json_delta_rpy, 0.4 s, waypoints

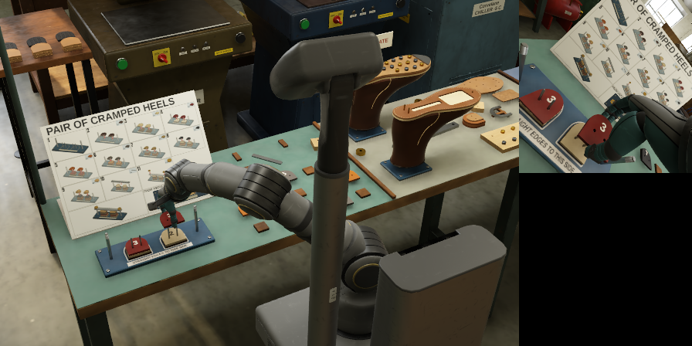R 522 259 86, -1 -1 -100, 100 1 -1, 49, tips 13 8 105, 18 69 105, 4 70 105. Base. Camera -726 586 1133, 74 -34 -59, -43 -90 -2

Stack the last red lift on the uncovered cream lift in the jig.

{"arm": {"position": {"x": 0.0, "y": 0.0, "z": -8.0}, "rotation": {"roll": 0.2, "pitch": -0.2, "yaw": 0.1}, "grip": 0.42, "thumb": {"thumb_x": 0.0, "thumb_y": 13.6, "thumb_z": -1.0}, "index": {"index_x": -0.9, "index_y": -9.6, "index_z": -0.6}, "middle": {"middle_x": 0.0, "middle_y": -4.0, "middle_z": -0.5}}, "base": {"forward": 0.0, "left": -0.4, "turn_left": 0.0}}
